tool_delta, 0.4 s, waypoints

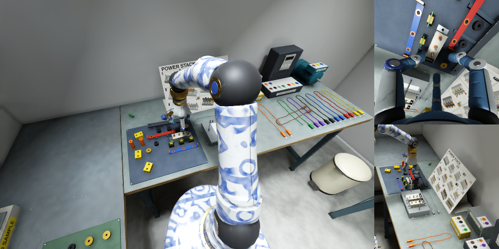R -32 589 510, 0 100 0, -23 0 97, 54, tips 0 -35 147, 30 18 146, -30 17 146. Base. Camera 690, 0 76 65, 100 0 0

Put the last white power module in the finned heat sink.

R506500527500500493499t500499500i500500500m500500500 B500500500
